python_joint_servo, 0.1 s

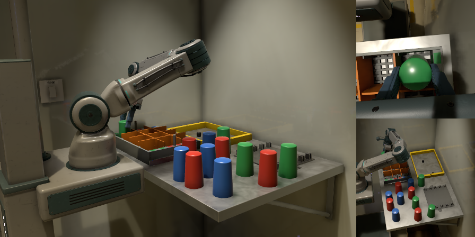R joints -163 -67 -92 120 -50 75 95, 302 280 96, -34 0 -94, -1 100 0, 47. Torso joints 571. Base. Camera -288 -1002 413, 54 81 -21, 83 -56 -3
arm.servo_j([-2.849, -1.164, -1.602, 2.091, -0.871, 1.303, 1.660])
arm.gripper.move(0.047)
torso.move(0.571)
base.move(0.000, 0.000, 0.000)

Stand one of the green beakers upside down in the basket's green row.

arm.servo_j([-2.850, -1.163, -1.603, 2.091, -0.870, 1.302, 1.660])
arm.gripper.move(0.060)
